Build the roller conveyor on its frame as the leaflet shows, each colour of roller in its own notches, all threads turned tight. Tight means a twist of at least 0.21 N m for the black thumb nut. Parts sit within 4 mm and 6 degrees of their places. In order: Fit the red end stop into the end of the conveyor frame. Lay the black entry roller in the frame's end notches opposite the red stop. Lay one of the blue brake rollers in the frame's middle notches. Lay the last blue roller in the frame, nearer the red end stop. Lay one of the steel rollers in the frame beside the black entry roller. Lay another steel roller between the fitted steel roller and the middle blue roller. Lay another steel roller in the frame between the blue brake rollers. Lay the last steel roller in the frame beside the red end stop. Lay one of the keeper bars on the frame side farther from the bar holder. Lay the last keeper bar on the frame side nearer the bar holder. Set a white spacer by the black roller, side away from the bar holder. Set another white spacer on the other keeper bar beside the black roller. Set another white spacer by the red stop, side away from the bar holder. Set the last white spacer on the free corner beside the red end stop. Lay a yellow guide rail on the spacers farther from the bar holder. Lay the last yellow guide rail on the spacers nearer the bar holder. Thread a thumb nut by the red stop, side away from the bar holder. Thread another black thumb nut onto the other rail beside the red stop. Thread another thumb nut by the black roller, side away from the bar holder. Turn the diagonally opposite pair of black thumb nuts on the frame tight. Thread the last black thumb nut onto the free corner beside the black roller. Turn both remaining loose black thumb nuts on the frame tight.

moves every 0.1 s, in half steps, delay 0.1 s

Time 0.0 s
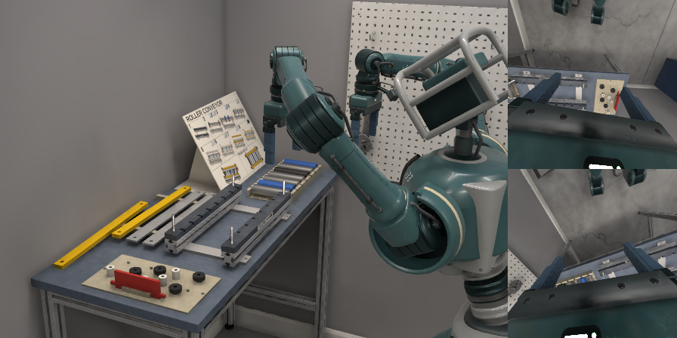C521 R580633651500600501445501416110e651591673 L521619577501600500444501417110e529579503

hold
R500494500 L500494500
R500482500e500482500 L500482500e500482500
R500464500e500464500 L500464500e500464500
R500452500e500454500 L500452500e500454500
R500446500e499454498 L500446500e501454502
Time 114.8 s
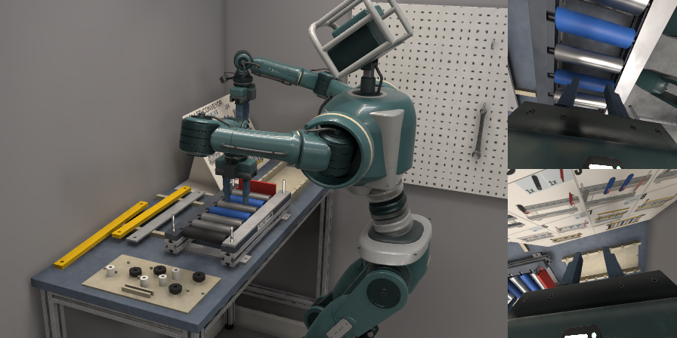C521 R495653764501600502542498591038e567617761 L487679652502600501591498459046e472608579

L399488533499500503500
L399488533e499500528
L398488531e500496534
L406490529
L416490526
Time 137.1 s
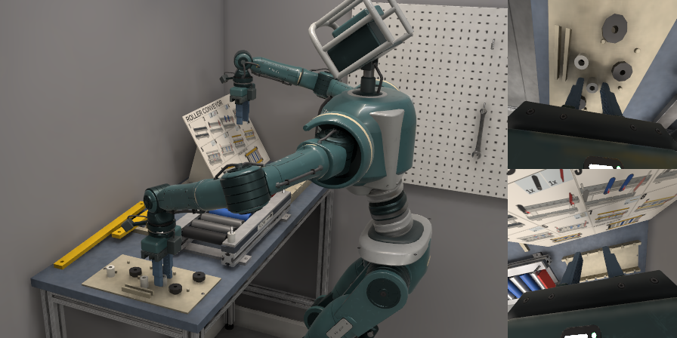C521 R495653764501600502542498591038e567617761 L449700575500600500541500591032e499619524

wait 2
L500500500502500499468
hold
L499500498500500500500
hold
L500500500
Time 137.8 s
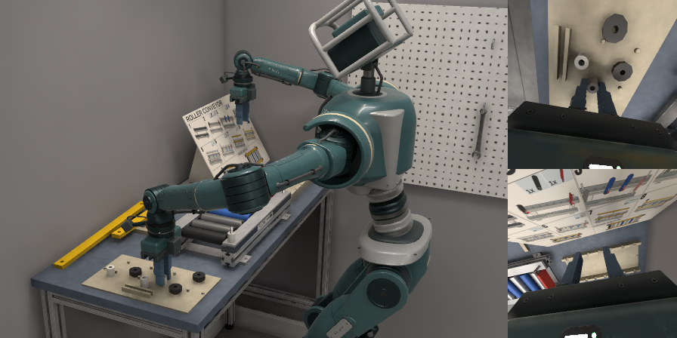C521 R495653764501600502542498591038e567617761 L449700575500600501541499591019e499619524

hold
L499486503
L499464503
L502440515
L504426537
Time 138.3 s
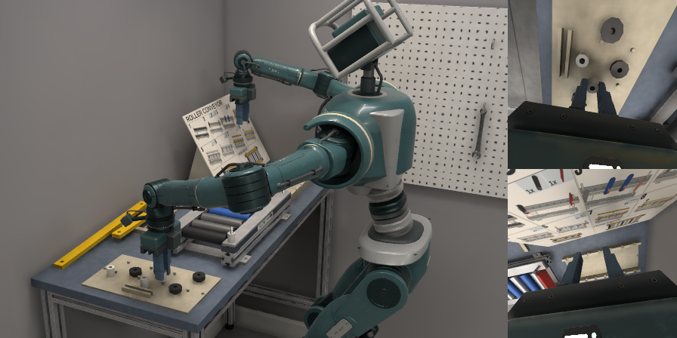C521 R495653764501600502542498591038e567617761 L449693576500600501541499591019e500618524

L504428562
L502440583e461472537
L504450594
L504456594
L504462582
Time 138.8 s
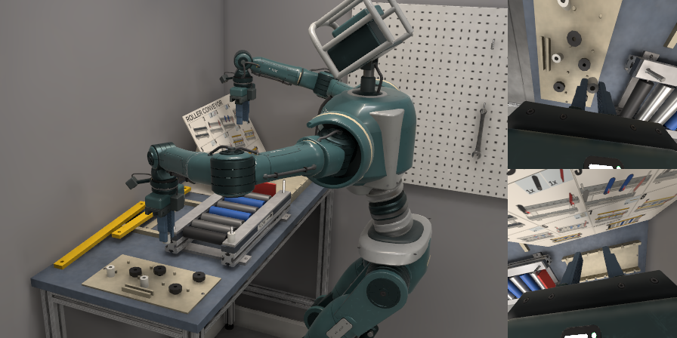C521 R495653764501600502542498591038e567617761 L450677597500600501541499591019e490611534

L503470564
L502476549
L502480540
L501484538
L500486537
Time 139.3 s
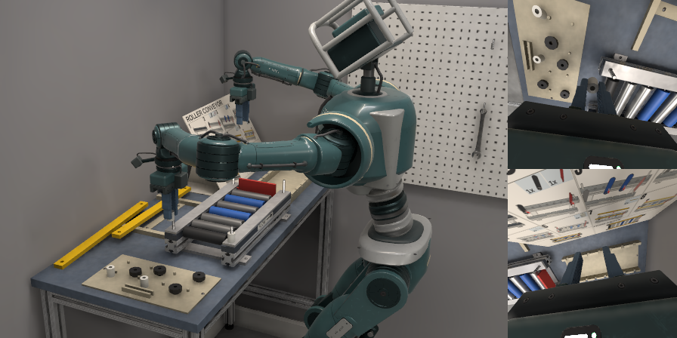C521 R495653764501600502542498591038e567617761 L451671611500600501541499591019e484608543

L501490536e485486531
L502492537
L501498531
L501504518
L499506507
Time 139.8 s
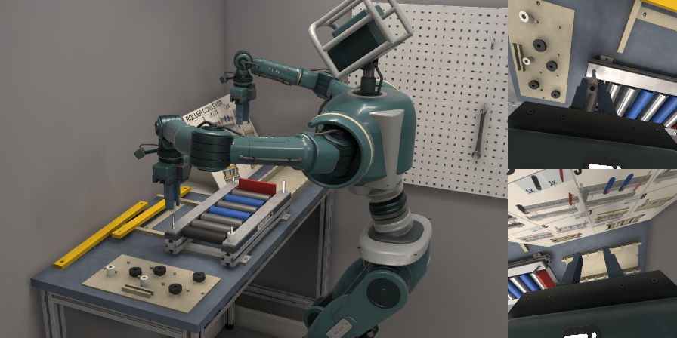C521 R495653764501600502542498591038e567617761 L451670619500600501541499591019e481606550

L501504502
L500504500
hold
hold
hold
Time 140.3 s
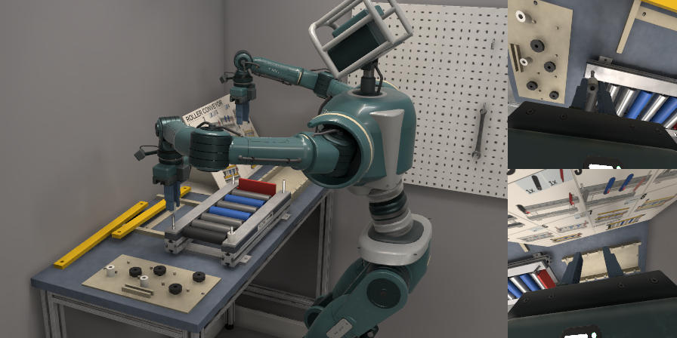C521 R495653764501600502542498591038e567617761 L451670619501600501541499591019e480606550

L500502500
L500506500
L502510499499500498500
L502510499
L500510500
L498512501
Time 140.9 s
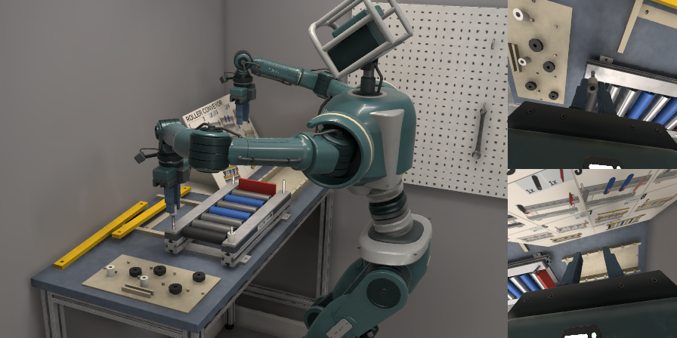C521 R495653764501600502542498591038e567617761 L451673619501600500541499591019e480607550

L500512500
L500512500
L500512500
L500510500
L500510500
